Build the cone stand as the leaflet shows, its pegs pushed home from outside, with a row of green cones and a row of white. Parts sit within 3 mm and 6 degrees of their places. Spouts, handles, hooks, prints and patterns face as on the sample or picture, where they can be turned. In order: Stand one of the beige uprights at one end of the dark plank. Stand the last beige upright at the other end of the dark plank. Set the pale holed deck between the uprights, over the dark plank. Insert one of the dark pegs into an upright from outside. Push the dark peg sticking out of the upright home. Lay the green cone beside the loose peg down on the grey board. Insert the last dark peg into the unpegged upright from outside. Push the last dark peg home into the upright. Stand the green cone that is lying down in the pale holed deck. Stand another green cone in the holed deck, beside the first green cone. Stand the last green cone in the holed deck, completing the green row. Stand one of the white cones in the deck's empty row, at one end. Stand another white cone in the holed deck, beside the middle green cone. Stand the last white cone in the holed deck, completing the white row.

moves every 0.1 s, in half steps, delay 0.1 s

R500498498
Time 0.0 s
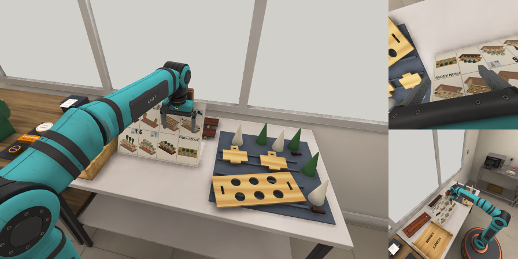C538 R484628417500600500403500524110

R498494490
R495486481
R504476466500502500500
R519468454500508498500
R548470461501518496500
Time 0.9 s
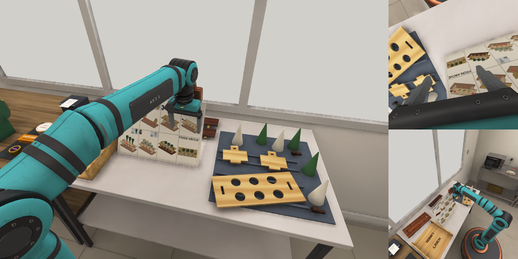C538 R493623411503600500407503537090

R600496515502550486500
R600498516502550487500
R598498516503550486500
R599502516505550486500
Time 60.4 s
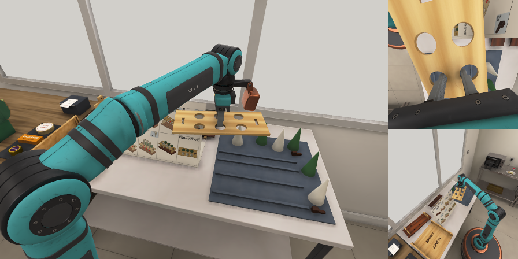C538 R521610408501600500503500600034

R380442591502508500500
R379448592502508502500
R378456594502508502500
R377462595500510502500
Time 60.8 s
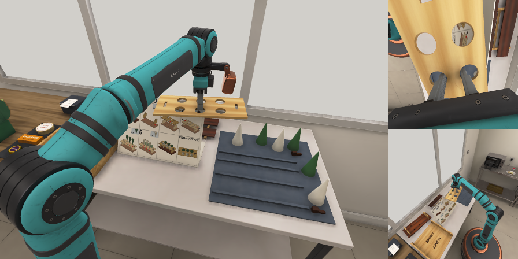C538 R501601423501600500508500600034

R376470597500508500500
R375474597500508500500
R374478597502508500500
R373484596502508502500
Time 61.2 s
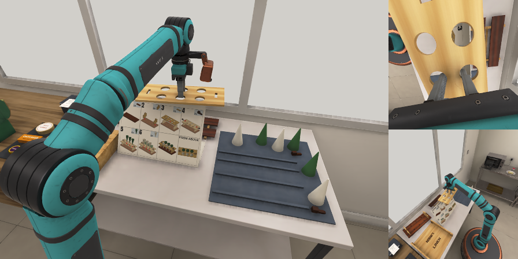C538 R484597436501600500512500599034

R373488595500508502500
R373492597500508502500
R374494599500508502500
R374498598500508500500
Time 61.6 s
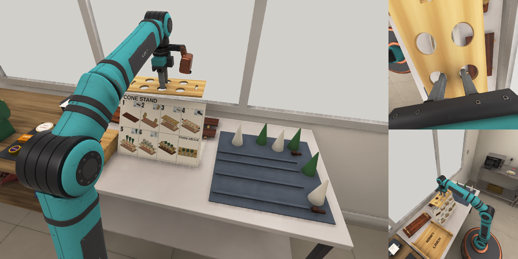C538 R465595451501600500517500599034

R373498598500508500500
R374502597500510500500
R375504597
R375506596500508502500
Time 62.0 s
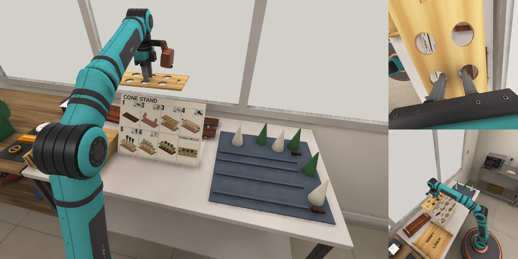C538 R446595466501600500522500598034

R376510596500508502500
R377512597500510502500
R375518595
R376522595502508501500
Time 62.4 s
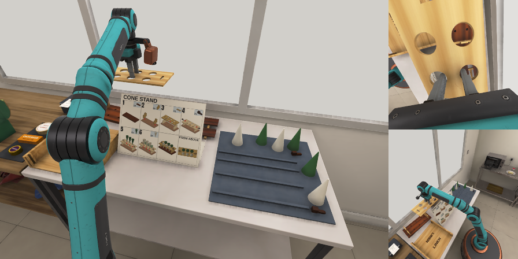C538 R427597481501600500526500596034

R378530592502508499500
R383538592500510500500
R387552588500508500500
R394568582501508502500
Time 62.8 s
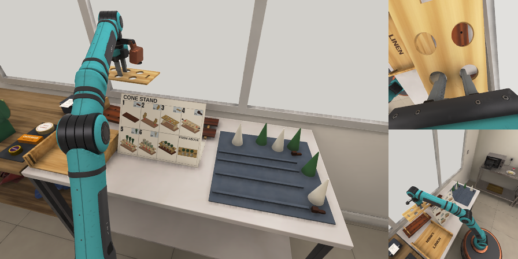C538 R408602496501600500531500595034

R412592567501506502500
R433612550501506502500
R453632535
R466640525500504500500
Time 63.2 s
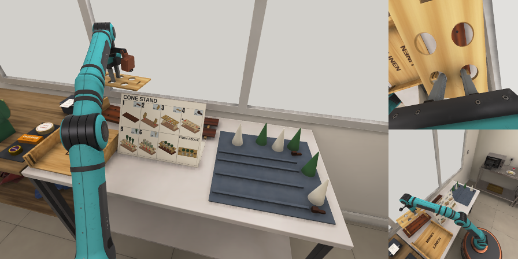C538 R394620507500600500534500594034

R478632515
R486616509
R493590503
R498562501
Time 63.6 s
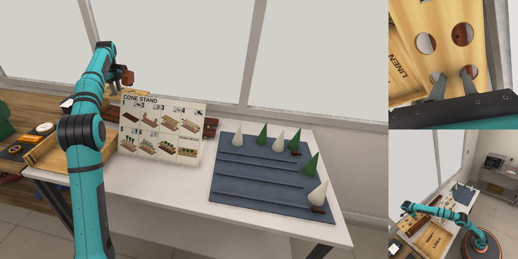C538 R391639510501600500535500594034

R499534498
hold
hold
hold
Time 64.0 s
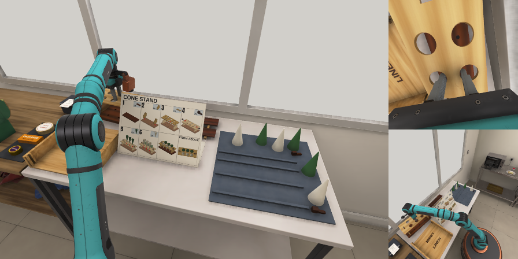C538 R390644510501600500535500594034

hold
hold
hold
R505494496
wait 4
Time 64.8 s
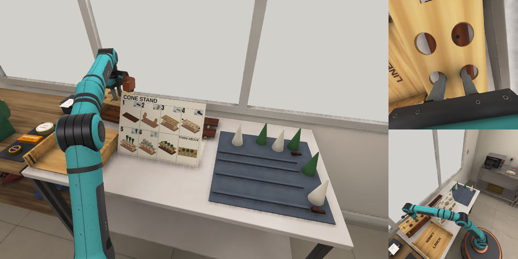C538 R391644510501600500535500594034

R501502497
R501508497501500502500
R500512496
R503512497
R503510497
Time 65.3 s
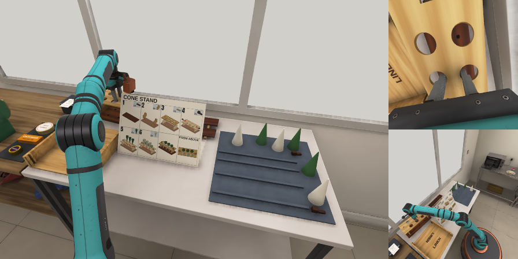C538 R391646510500600500535500594034

R501508497
R501504497
hold
hold
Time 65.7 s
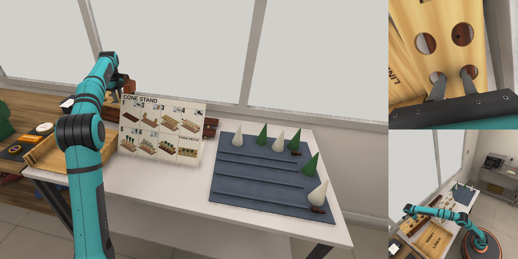C538 R391648510500600500535500594034

hold
R501506497
R501516497
R501526497
R499528498
R499526498
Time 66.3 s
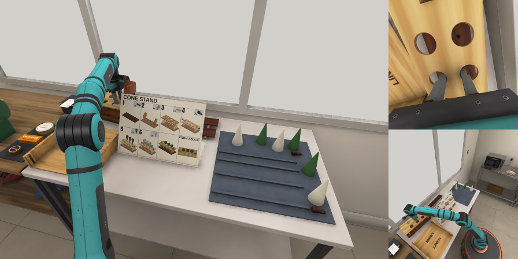C538 R391650510500600500535500594034

R501520497
R501512497
hold
hold
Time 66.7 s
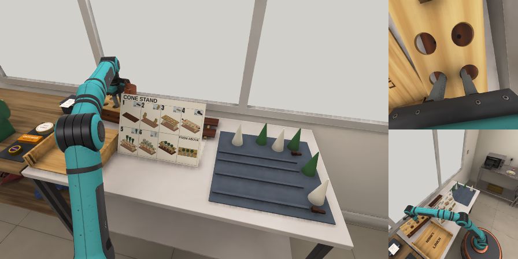C538 R391654510500600500535500594034

hold
R501500497500500500523
hold
hold
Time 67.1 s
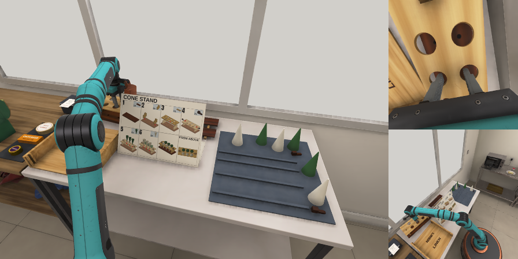C538 R391655510500600500535500594055

hold
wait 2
R501482497
R506466498
R527446498
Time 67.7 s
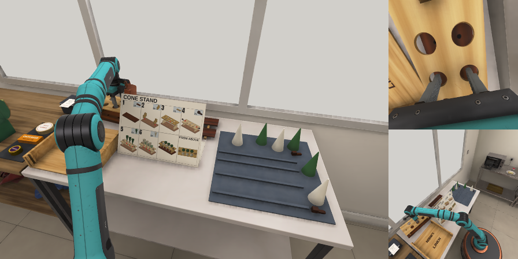C538 R391654510500600500535500594057

R558434500
R596438500
R627444501501500497472
R643454499
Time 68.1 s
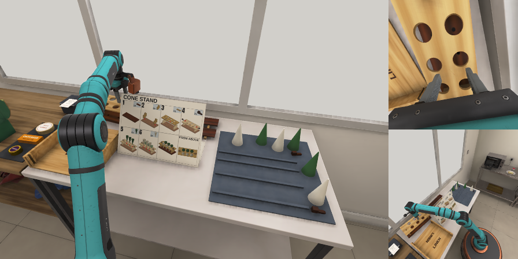C538 R400645510500600500535500594057

R652460500500498496500
R654464500500498494500
R655466497497498493500
R655468492497498492500
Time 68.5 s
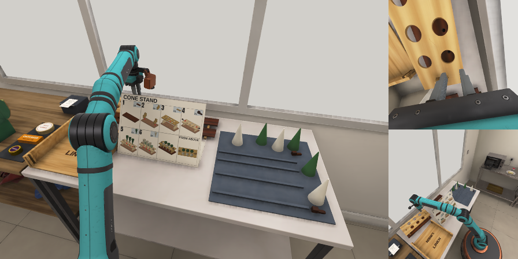C538 R422639510502600500535499594029

R656468483497498492500
R654472473499498492500
R654474466499498492500
R652478456499498492500
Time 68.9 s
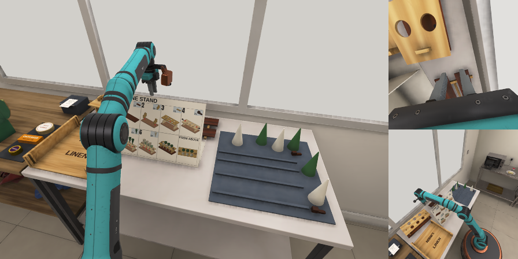C538 R446635508506600499533499594029

R650480451499498492500
R648484444499498492500
R645484436499498490500
R641486432497498491500
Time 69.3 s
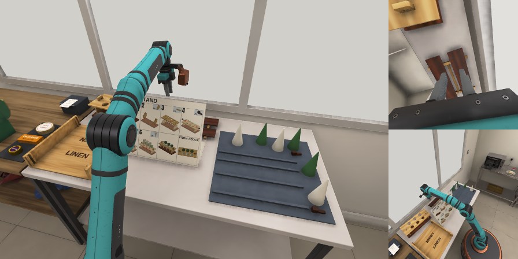C538 R471632500510599498532498595029

R640488427497498491500
R639488423497498492500
R637490418497498492500
R635492417497496492500
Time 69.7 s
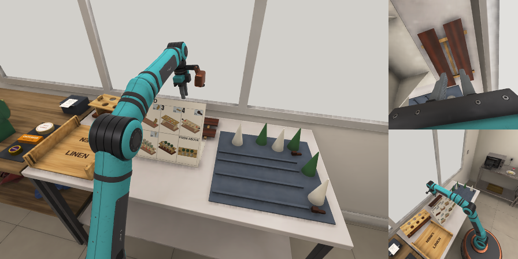C538 R493631489514599497531499595029

R634494414497496491500
R631494411
R628496409497498490500
R626496406499498490500
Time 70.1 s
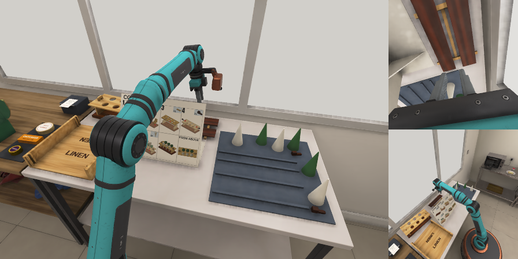C538 R510631478517598496529499596029

R623498405
R623500403498498492500
R622500400498498492500
R620504399497498490500
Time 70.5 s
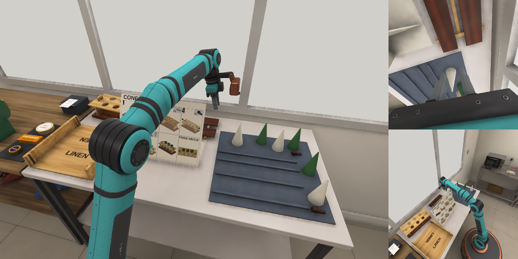C538 R530631463521598495528498596029

R617504396497498490500
R614506393497498490500
R612510392497498490500
R609512389497498490500
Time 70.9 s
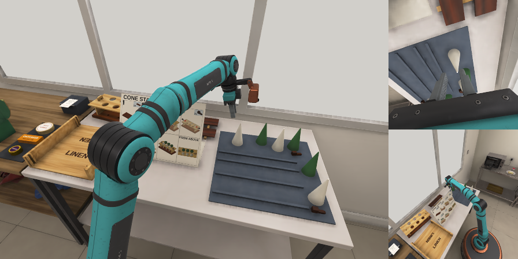C538 R550633446526596494527498596029

R605514386498498492500
R602518383498498492500
R599522380498498492500
R595524378497498490500
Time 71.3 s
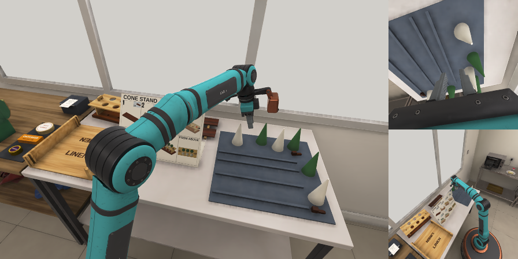C538 R565635431529596494526498597029

R590526375497498490500
R583532373495498491500
R579534371495498491500
R572538367496498493500
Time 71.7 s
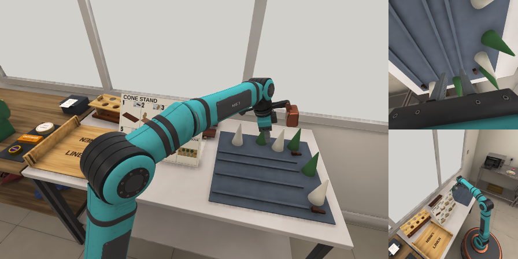C538 R579640412533594493525499597029

R566542367498498492500
R562546366498498492500
R558546365498498492500
R556548364498498492500
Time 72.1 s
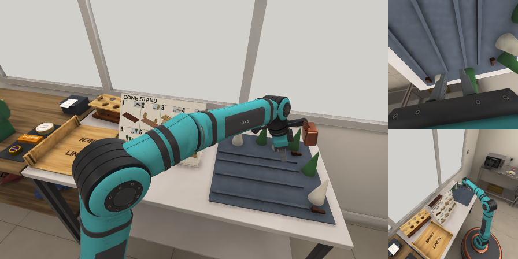C538 R590647392537593492524499597029

R554550364496498493500
R554550363
R553550365
R550550375499500496500
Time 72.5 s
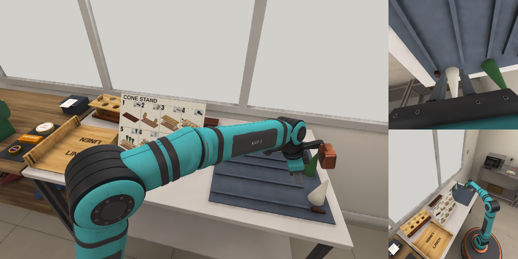C538 R598655371540591491523500597029

R545546390
R534542422
R526534453
R513522478
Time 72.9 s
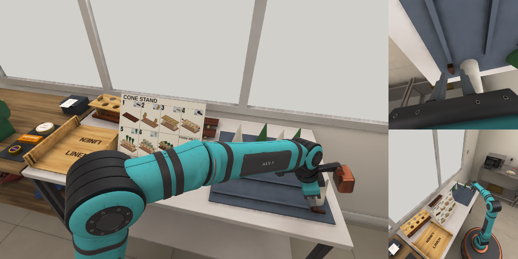C538 R605662355541591491522499597029

R506510490
hold
hold
hold
hold
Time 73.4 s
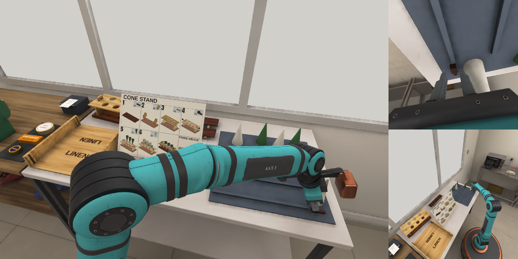C538 R607665354541591491522500597029

hold
R496496501
R494496501
hold
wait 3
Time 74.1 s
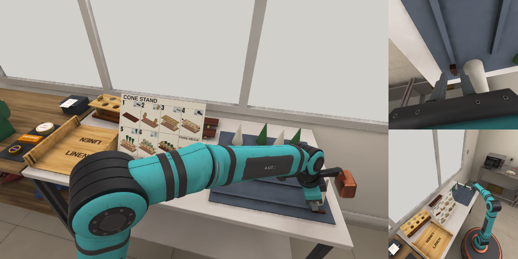C538 R606665354541591491522500597029

R503508497
R507518496
R514530497498498499500
R516534496
R514532497
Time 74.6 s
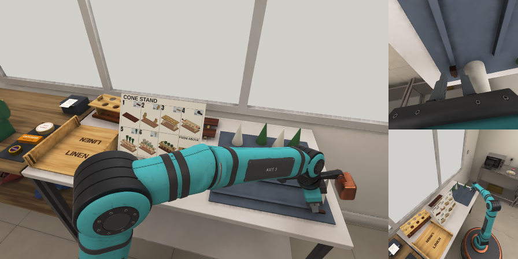C538 R608668354541591491522500598029

R509526496500500500500
R505516497
hold
hold
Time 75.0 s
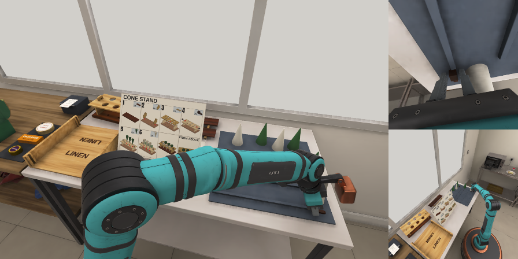C538 R610672353541591490522500598029

hold
R498496499500500500478
hold
hold
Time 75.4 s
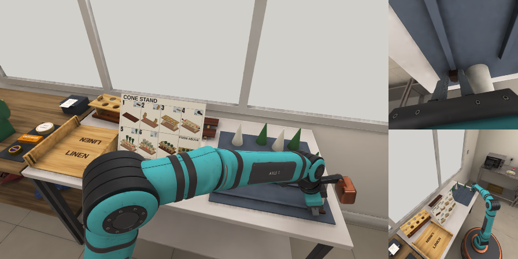C538 R610672353541591490522500598016

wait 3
R498482499
R496464501
R485434514500498500500
R470410530498496500500
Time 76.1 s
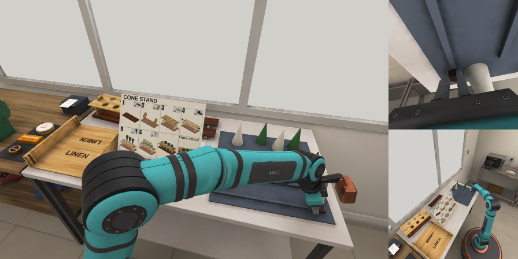C538 R610671353541591490522500598016

R454390550497490503500
R441382563495484505500
R433380570492476510500
R427380575490470512500
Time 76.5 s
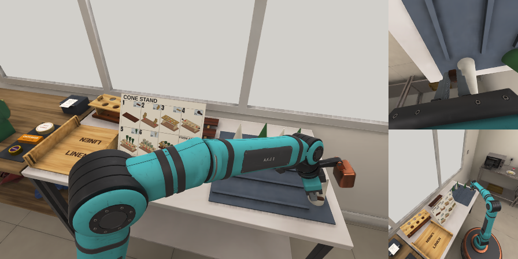C538 R603654361540591491517503599016

R427384575488462516500
R429386575488458518500
R427390575489454517500
R425398575488452518500
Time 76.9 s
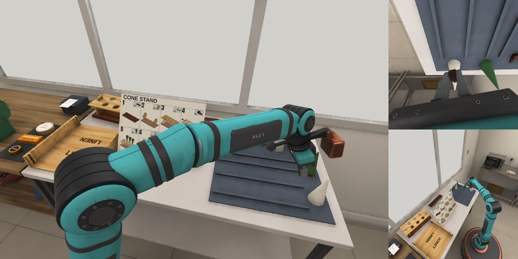C538 R593637372534594492497510599016

R422406578489450517500
R418414581490450519500
R414422585490450519500
R410428590493450519500
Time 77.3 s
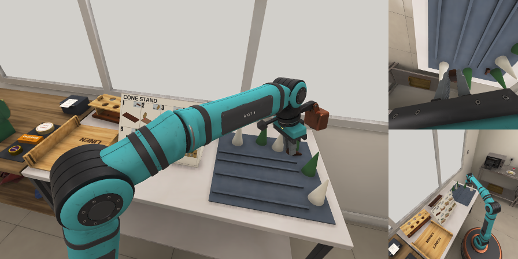C538 R583624383529596494474514595016

R405436592494450517500
R402442593495448517500
R400450595494448515500
R400456596495448516500
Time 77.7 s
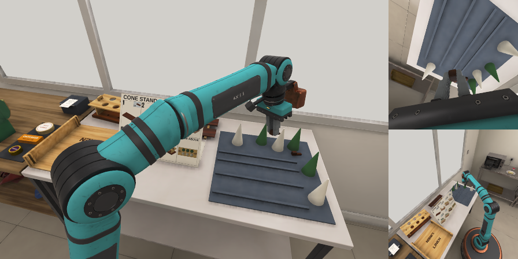C538 R569614397521598497448514584016

R398462597497448515500
R398466597497448516500
R394472598499448516500
R396476599501448516500
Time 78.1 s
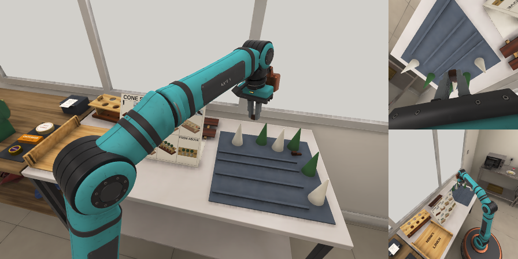C538 R554608412514599499426511566016

R393480601502448516500
R393482598503448515500
R393484598502448515500
R392488599502448514500
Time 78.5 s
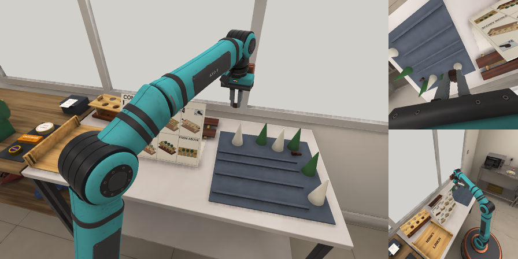C538 R538605427506600501410505543016

R394492600503448514500
R394494601507448515500
R393496600508448515500
R391498600508448513500
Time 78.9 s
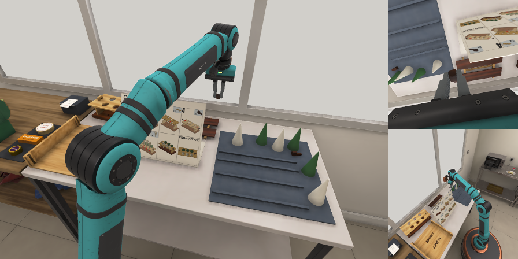C538 R522603442499600503401498517016

R391498599509448513500
R391500599510448512500
R390504598512450512500
R391504596511450511500
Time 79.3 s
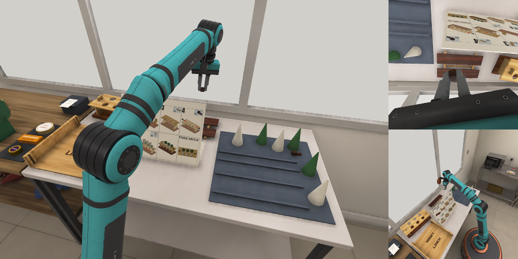C538 R506603458491599506401491489016

R389508596512450512500
R389508596514448512500
R387512594515448511500
R387516592515448510500
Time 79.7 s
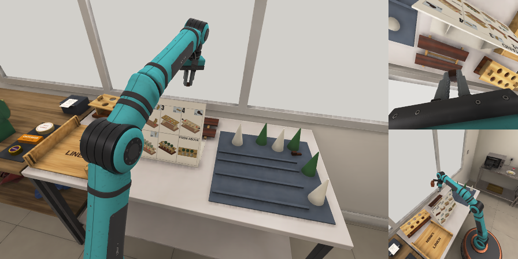C538 R487604474482598508410487459016

R387520589517450511500
R386524586517450510500
R384530580519450511500
R385540574521450509500
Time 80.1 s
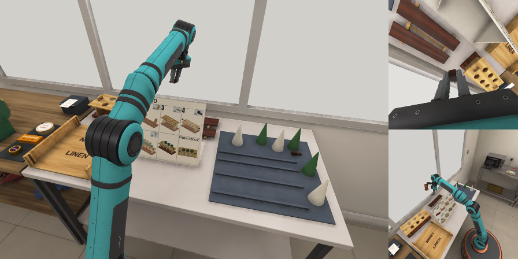C538 R472607486476596510423487438016

R384552565522452509500
R386568551521452508500
R395590527519456507500
R408608502517460507500
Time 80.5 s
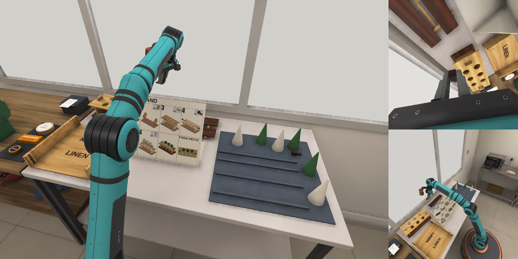C538 R455614497468594513442492419016

R421622479516466506500
R429626467515472506500
R438624466511480504500
R447612469507488501500
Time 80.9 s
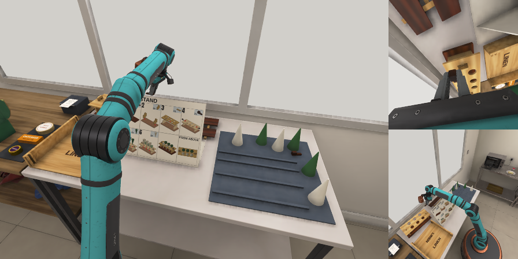C538 R440635496462591514461498408016

R461588479
R476562488
R487534494
R495516498
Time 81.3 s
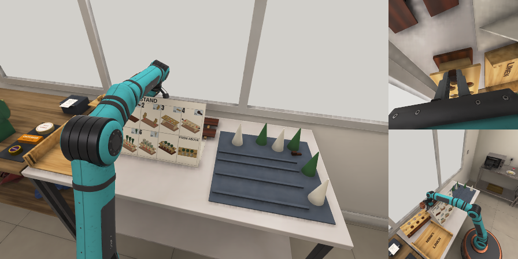C538 R434648493461591515465500406016

hold
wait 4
R502498499
R504498499
hold
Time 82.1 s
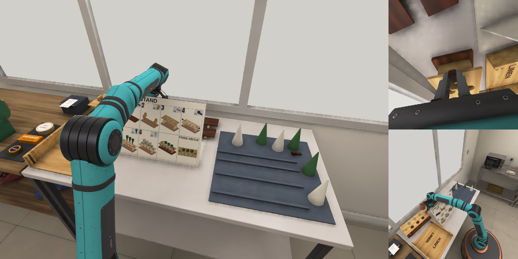C538 R434650493461591515465500406016

hold
hold
hold
R495500498501500502500
R491502499
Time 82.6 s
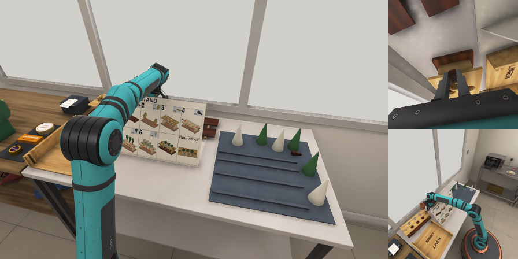C538 R434650493461591515465500406016

R487502501
R488500503
R488498503
R488498503
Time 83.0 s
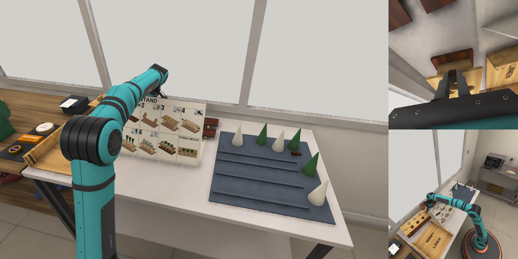C538 R432651494461591515465500406016

hold
R494498500500500500510
R497498499500500500509
hold
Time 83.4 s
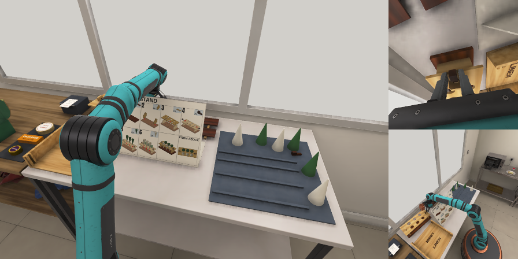C538 R431651494461591515465500406025

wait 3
R501484497
R501472497
R501466497496510500500
R501472497489522498500
